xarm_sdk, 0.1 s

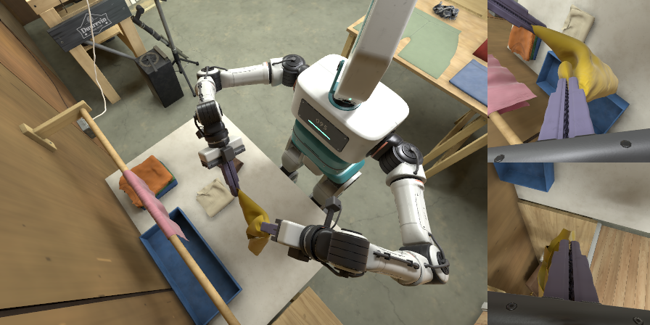R 498 -13 401, 20 64 -74, -97 5 -22, 2. L 507 142 478, 20 -55 -81, -55 63 -55, 2. Base. Camera 611 214 1152, -24 -35 -91, -78 62 -4
right.set_servo_cartesian([497.6, -13.3, 401.4, -163.2, 39.5, -82.0])
right.set_gripper_position(14)
left.set_servo_cartesian([507.1, 142.2, 477.8, -145.8, -10.2, -145.6])
left.set_gripper_position(16)
base.move(0.0, 0.0, 0.0)

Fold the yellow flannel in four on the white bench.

right.set_servo_cartesian([496.6, -19.6, 414.4, -162.2, 32.6, -80.9])
right.set_gripper_position(28)
left.set_servo_cartesian([507.1, 145.2, 471.2, -144.6, -14.0, -141.3])
left.set_gripper_position(30)
